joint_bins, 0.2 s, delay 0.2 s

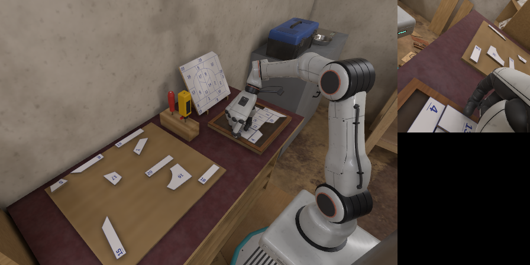R joints 24 22 96 -1 101 -160, 519 -102 27, -3 -3 -100, -10 99 -3, 20, tips 25 37 155, 25 93 157, 9 64 89, -15 61 79, -31 60 72. Torso joints 408. Base. Camera 80 575 744, 54 -50 -67, -68 -74 1

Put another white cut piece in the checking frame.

128 128 129 128 127 128 9 128 125 129 127 131 129 128 128 128 128 128 128 128 128 128 128 128 128 128
